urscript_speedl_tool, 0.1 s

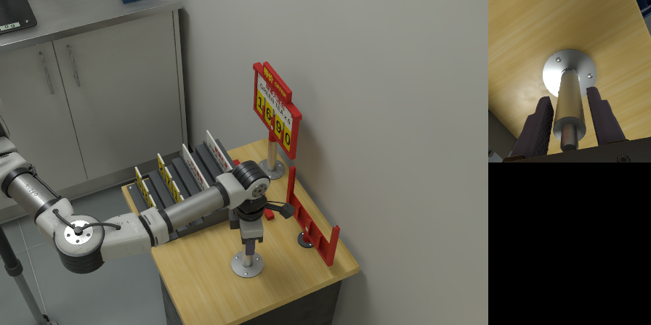R 28 1197 859, 0 100 0, 13 0 -99, 36. Camera 1288, 1 73 68, 100 -1 0

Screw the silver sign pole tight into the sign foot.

speedl(in_tool([0.000, 0.000, 0.000, 0.00, -0.02, -1.91]), a=5)
rq_move(172)
